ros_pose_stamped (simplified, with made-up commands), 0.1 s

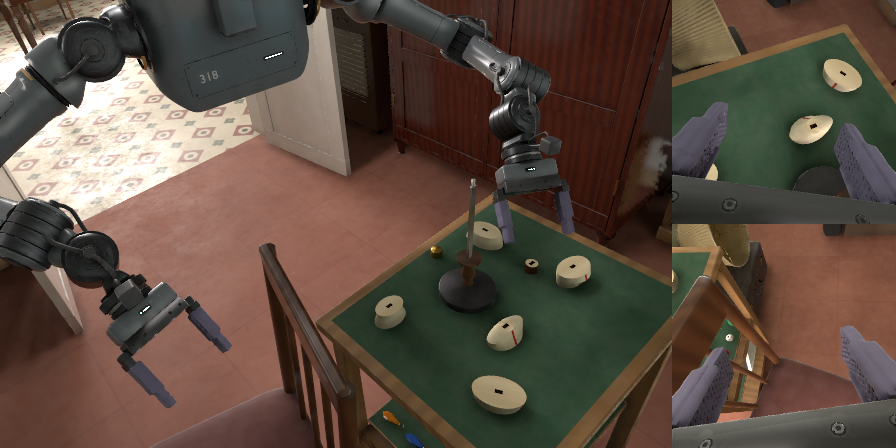R 531 -304 231, 67 30 -68, 41 -91 0, 94. L 572 305 191, 67 -30 -68, -41 -91 0, 94. Base. Camera 1032 -280 820, -71 31 -63, 49 86 -12
right_pose: {position: {x: 0.5311, y: -0.3045, z: 0.2307}, orientation: {x: -0.896, y: -0.193, z: -0.391, w: 0.084}}
right_gripper: {position: 0.0940}
left_pose: {position: {x: 0.5722, y: 0.3048, z: 0.1907}, orientation: {x: 0.897, y: -0.191, z: 0.390, w: 0.084}}
left_gripper: {position: 0.0940}
base: {forward: 0.0000, left: 0.0000, turn_left: 0.000}

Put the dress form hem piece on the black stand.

right_pose: {position: {x: 0.5311, y: -0.3044, z: 0.2301}, orientation: {x: -0.896, y: -0.193, z: -0.391, w: 0.084}}
left_pose: {position: {x: 0.5755, y: 0.3029, z: 0.1914}, orientation: {x: 0.898, y: -0.185, z: 0.391, w: 0.081}}
base: {forward: 0.0000, left: -0.0001, turn_left: 0.000}
